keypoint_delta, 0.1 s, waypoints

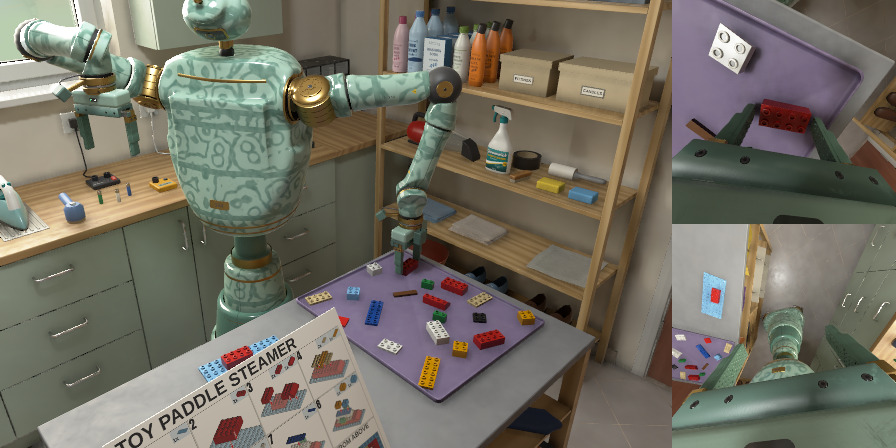R -487 392 1151, 0 100 0, -94 0 35, 110. L 193 811 1350, 0 100 0, 64 0 77, 78. Base. Camera 838, 0 45 89, 100 1 0

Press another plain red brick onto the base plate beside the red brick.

R500500501499499499499500499 L500501500500499500500499500 B500500500
